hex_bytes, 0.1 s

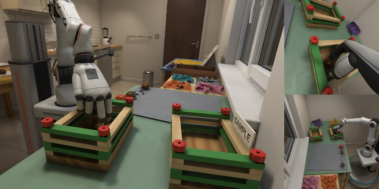R -145 287 563, -9 99 14, 53 16 -83, 38, tips 21 35 176, 33 94 178, 9 94 178, -14 60 80, -31 60 72. Base. Camera 347, 1 32 95, 100 -4 0

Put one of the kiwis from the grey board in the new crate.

80080A817800800800D41800800800800800800800800800800800800800800800800800800
